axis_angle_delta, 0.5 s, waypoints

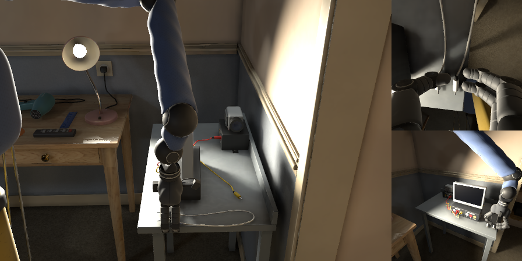R -333 -549 3, 6 -6 -100, -63 77 -8, 23, tips 0 -24 158, 15 22 159, -15 22 159. Base. Camera -954 124 787, 55 -70 -46, -79 -62 0

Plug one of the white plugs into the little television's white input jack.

position: 0.1 -0.1 -0.2; rotation: -0.53 -0.74 0.40 0.1; gripper: 1.0; thumb: 0.0 0.7 0.0; index: 0.0 -0.7 0.1; middle: 0.0 -0.7 0.1
base: 0.0 0.0 0.0
